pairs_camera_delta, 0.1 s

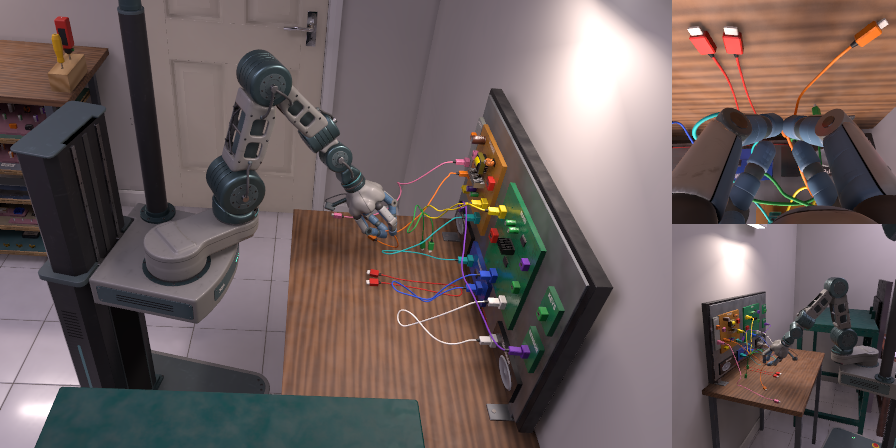R 134 13 1526, 52 70 49, 66 -69 28, 20, tips 0 -14 159, 11 0 158, 0 26 158, -25 0 157. Base. Camera 1068, 9 -78 -62

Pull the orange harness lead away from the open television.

position x=+12 y=+9 z=+9 rotation rx=-0.5 ry=+0.5 rz=-0.7 grip=-4 thumb thumb_x=+0 thumb_y=+3 thumb_z=-1 index index_x=-4 index_y=+0 index_z=-2 middle middle_x=+0 middle_y=+1 middle_z=+0 ring ring_x=-1 ring_y=+0 ring_z=+0 | base forward=+0 left=+0 turn_left=+0.0
